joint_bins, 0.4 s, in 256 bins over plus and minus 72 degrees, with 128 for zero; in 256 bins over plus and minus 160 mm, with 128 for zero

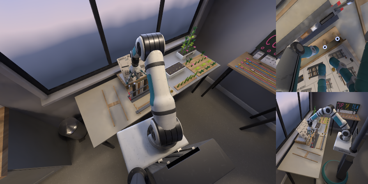R joints 10 47 88 2 47 -21, 640 -95 252, -4 3 -100, 99 16 -3, 33, tips 0 -24 146, 113 -37 129, 15 20 147, -15 20 147, -109 -35 133. Torso joints 861. Base. Camera 8 157 1015, 50 -22 -83, -41 -91 0

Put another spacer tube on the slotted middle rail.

127 151 109 126 121 143 33 128 133 126 123 130 131 125 124 126 131 124 126 132 128 132 128 128 128 128
